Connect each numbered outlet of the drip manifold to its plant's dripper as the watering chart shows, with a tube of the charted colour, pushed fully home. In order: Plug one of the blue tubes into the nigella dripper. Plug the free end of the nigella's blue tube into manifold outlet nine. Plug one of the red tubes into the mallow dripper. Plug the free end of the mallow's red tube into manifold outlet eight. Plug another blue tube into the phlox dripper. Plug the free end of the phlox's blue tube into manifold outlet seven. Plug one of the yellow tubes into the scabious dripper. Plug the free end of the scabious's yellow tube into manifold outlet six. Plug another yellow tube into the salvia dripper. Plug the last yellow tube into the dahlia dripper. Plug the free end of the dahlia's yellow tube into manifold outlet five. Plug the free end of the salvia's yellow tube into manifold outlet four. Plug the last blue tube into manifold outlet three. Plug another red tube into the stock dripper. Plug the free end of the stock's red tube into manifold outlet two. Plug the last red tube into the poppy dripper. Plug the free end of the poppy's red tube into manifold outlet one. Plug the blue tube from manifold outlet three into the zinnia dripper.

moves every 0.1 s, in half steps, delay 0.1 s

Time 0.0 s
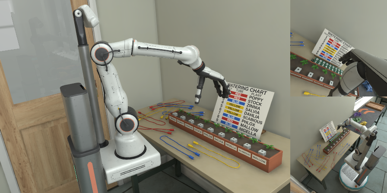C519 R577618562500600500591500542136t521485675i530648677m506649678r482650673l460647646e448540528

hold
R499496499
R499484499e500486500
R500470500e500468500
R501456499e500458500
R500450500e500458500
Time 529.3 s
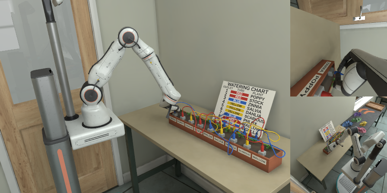C519 R536663635554564554429500570000t526552654i526579657m509564589r485561579l468560572e475529572

R497510497t504526485
R497512497t505527485i506475484r500500499
R499514496m500500499
R497512494i506474483
R497512494
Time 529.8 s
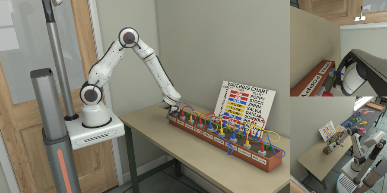C519 R536664635554564555429500570000t525553654i526580657m509564590r485561580l469559573e476530572

R497512494
R494510494
R494510497
R493510499
R494510497
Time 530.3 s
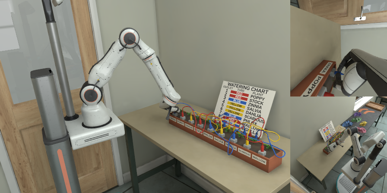C519 R536665634554564555429500570000t525553655i526580657m509564589r485561580l469559573e477530572

R497510497
R497506497
R497502497
R497500497
hold
hold
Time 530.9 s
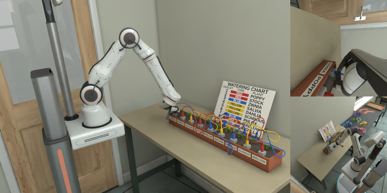C519 R536665634554564554429500570000t525553655i526580657m509564589r485561580l469559573e477530572

Rt503514493i503486492
Rt500501500i500499500
Rt500499500i500501500
R499500499t500498500i500502500
Rt500497500i500503500
Rt500497500i499503500
Rt500496500i499505500m500499506r500497504l500499502
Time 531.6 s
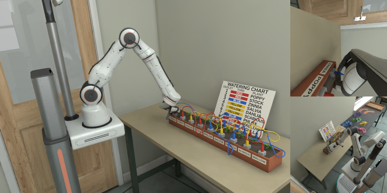C519 R536665634554564554429500570000t525551655i526582657m509564589r485561580l469559573e477530572

Ri500503499m500499508r500496505l501497508
Ri500502499m500499508r501496506l500499506
Rm500500508r500499508l501499503
Rm500499507l501500502
R496496496t500498500i500502500m500499505r500501505l501500502
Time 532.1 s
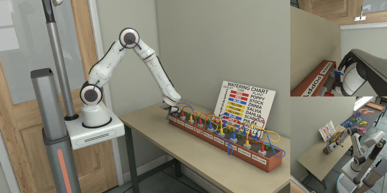C519 R536665634554564554429500570007t525547655i525587657m509562599r486556588l469557579e477530572

R487492487t499494500i499506500m499500503r500500503l501500502
R478488479m499500502l500500502
R474486475l500500502
R473488474m500500501r500500501l500500502
R473488474
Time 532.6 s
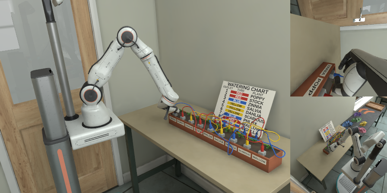C519 R533663631554564554429500570014t524541655i524592657m508562605r486557593l469556582e474528570

R477482475l501499501
R491450480501504499500l501499501
R508414486503508497500
R520396486503510494500
R531398480504514493500
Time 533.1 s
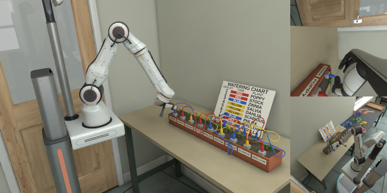C519 R529652625557563553431500573016t524540655i524593657m509562605r486557594l470555584e463520566

R548412468507518493500
R564426459506518491500
R580448449506520491500
R584470445506522491500
R588482443506522491500
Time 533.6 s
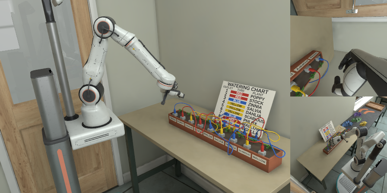C519 R544630615569556546444501583016t524540655i524593657m509562605r486557594l470555584e450514563

R590486442504522490500
R592488439504524490500
R591492440504522490500
R591498440503522491500
R592502442503522491500
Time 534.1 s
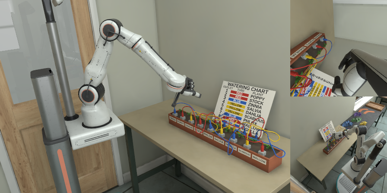C519 R569626598580549534461501592016t524540655i524593657m509562605r486557594l470555584e459518558

R592508445503522491500
R591514446503520491500
R581516453501516493500
R573516459501512493500
R556514468501510496500
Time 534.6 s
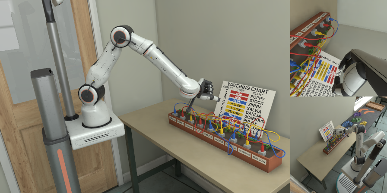C519 R594628582588543520477500597016t524540655i524593657m509562605r486557594l470555584e472527553

R545512474
R525504485500504497500
R507500496
R497498500
hold
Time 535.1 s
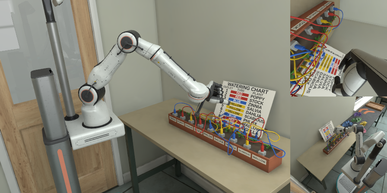C519 R604631576589541517482500598016t524540655i524593657m509562605r486557594l470555584e478533551

hold
hold
hold
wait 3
R488500475500498500500
R478500445500496500500
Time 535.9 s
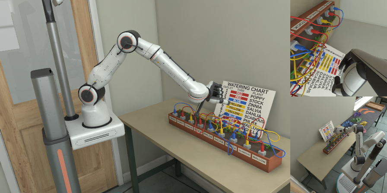C519 R604631576590541517482500598016t524540655i524593657m509562605r486557594l470555584e478532551

R472502420500490500500
R469504406500482500500
R466504394501476499500
R464506393500474500500
R466506400500478500500
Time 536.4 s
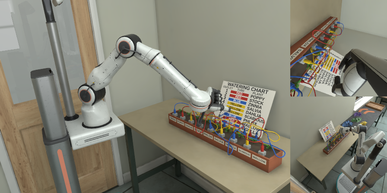C519 R595632553586540530467500594016t524540655i524593657m509562605r486557594l470555584e478536539

R470504416500484500500
R476504433499492501500
R482502449499496501500
R488500472
R494500489
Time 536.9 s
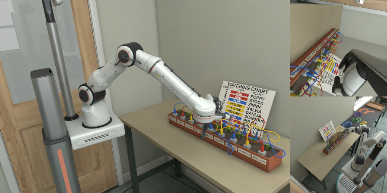C519 R588633534582541539457500590016t524540655i524593657m509562605r486557594l470555584e479544526

hold
hold
hold
R479478488
R459458474
R441440463
